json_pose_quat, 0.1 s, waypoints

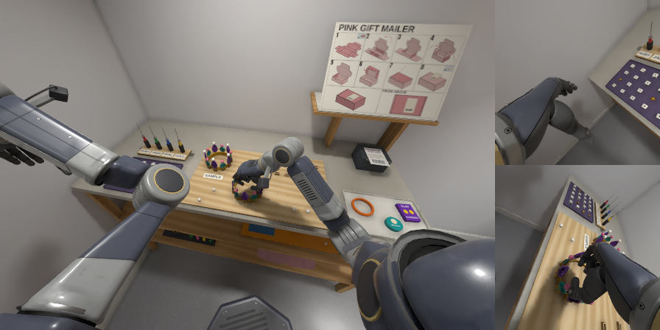R 483 -108 89, 0 0 -100, 63 77 0, 15, tips 17 26 106, 17 68 108, 6 44 73, -10 41 64, -22 39 58. L 535 404 280, 0 1 -100, -64 -77 0, 96, tips 15 12 123, 21 -106 124, 4 -106 125, -13 -107 122, -28 -104 102. Base. Camera 113 -19 591, 68 -16 -71, -23 -97 0
{"right": {"position": [0.483, -0.108, 0.089], "rotation": [0.001, 0.336, 0.942, 0.002], "gripper": 0.015, "thumb": [0.017, 0.026, 0.106], "index": [0.017, 0.068, 0.108], "middle": [0.006, 0.044, 0.073], "ring": [-0.010, 0.041, 0.064], "little": [-0.022, 0.039, 0.058]}, "left": {"position": [0.535, 0.404, 0.280], "rotation": [0.002, -0.940, 0.342, 0.003], "gripper": 0.096, "thumb": [0.015, 0.012, 0.123], "index": [0.021, -0.106, 0.124], "middle": [0.004, -0.106, 0.125], "ring": [-0.013, -0.107, 0.122], "little": [-0.028, -0.104, 0.102]}, "base": [0.000, 0.000, 0.000]}

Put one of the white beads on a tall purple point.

{"right": {"position": [0.513, -0.056, 0.091], "rotation": [0.001, 0.347, 0.938, -0.002], "gripper": 0.014, "middle": [0.006, 0.043, 0.074], "ring": [-0.010, 0.041, 0.066], "little": [-0.021, 0.039, 0.059]}, "left": {"position": [0.535, 0.404, 0.279]}, "base": [0.000, -0.001, 0.000]}
